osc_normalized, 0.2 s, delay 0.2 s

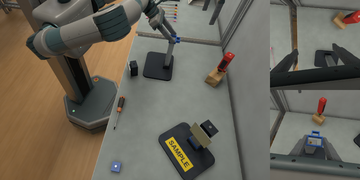R 608 149 260, 69 12 -71, 17 -98 0, 58. L 747 334 322, 0 0 -100, 43 -90 0, 128. Base. Camera 712 -632 850, -22 52 -83, 92 40 1

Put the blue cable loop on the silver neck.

[0.003, 0.001, 0.002, -0.005, 0.004, 0.011, 0.25, 0.000, 0.000, 0.000, 0.000, 0.000, 0.000, -1.00, 0.000, 0.000, 0.000]
